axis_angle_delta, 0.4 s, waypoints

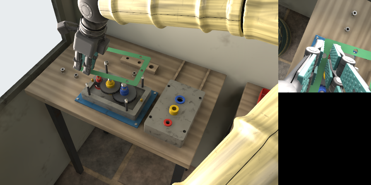R 623 -31 165, 5 31 -95, 99 -15 1, 14. Camera 116 -295 707, 62 12 -77, 20 -98 0

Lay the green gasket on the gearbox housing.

position: -1.1 -0.4 -1.9; rotation: 0.22 0.06 -0.97 6.5; gripper: 0.0
